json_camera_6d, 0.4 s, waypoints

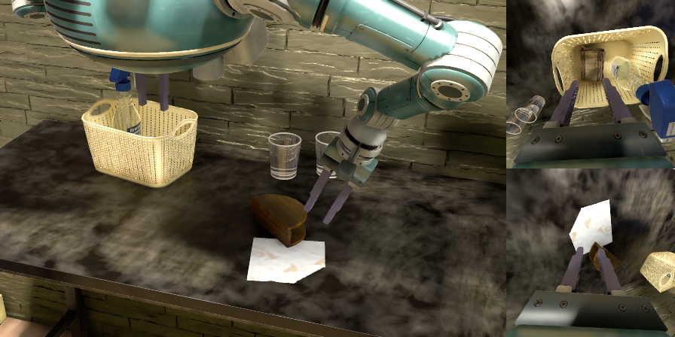R 115 73 1116, -34 72 60, -83 -53 16, 28. L -218 -145 1401, -1 89 46, -87 -24 44, 48. Camera 682, 1 -89 -45
{"right": {"position": [0.115, 0.073, 1.116], "rotation": [-0.432, 0.446, -0.784, -0.834, -0.528, 0.159], "gripper": 0.028}, "left": {"position": [-0.218, -0.145, 1.401], "rotation": [-0.499, 0.390, -0.774, -0.866, -0.238, 0.439], "gripper": 0.048}}

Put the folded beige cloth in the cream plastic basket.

{"right": {"position": [0.115, 0.073, 1.116], "rotation": [-0.432, 0.446, -0.784, -0.834, -0.528, 0.159], "gripper": 0.028}, "left": {"position": [-0.218, -0.158, 1.395], "rotation": [-0.499, 0.386, -0.776, -0.866, -0.236, 0.440], "gripper": 0.048}}
